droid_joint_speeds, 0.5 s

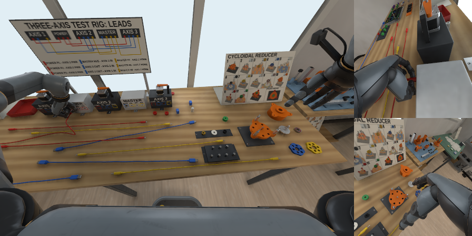R joints 65 124 -54 117 -84 84 -98, 418 -401 286, -1 25 -97, 41 -88 -23, 96, tips 17 -13 122, 29 106 123, 6 107 125, -18 107 121. L joints 72 72 -102 42 -87 69 -66, 576 619 34, 24 -9 -97, 52 -83 20, 0, tips 14 -38 106, 25 -56 109, 6 -45 64, -14 -42 56. Torso joints 650. Base. Camera 124 1 559, 62 0 -78, 1 -100 0

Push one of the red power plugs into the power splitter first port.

[0.00, -0.01, 0.00, -0.01, 0.00, 0.00, 0.00, 0.00, 0.000, 0.000, 0.000, 0.000, 0.000, 0.000, 0.000, 0.000, 0.000, 0.000, 0.000, 0.000, -0.01, -0.13, 0.02, -0.18, 0.02, 0.03, -0.05, 1.00, 0.000, 0.000, 0.000, 0.000, 0.000, 0.000, 0.000, 0.000, 0.000, 0.000, 0.000, 0.000, 0.000, 0.000, 0.000, 0.002]
